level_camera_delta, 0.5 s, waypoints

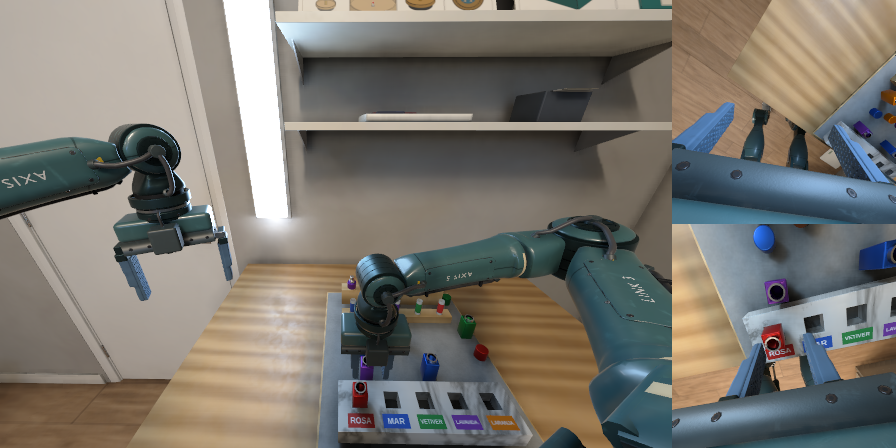R 64 417 275, 0 100 1, 100 0 -2, 44. L -245 236 304, 0 100 0, 91 0 41, 110. Base. Camera 541, 0 40 92, 100 0 0

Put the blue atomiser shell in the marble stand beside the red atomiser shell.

R641514558499507500500 L500500500 B500500500
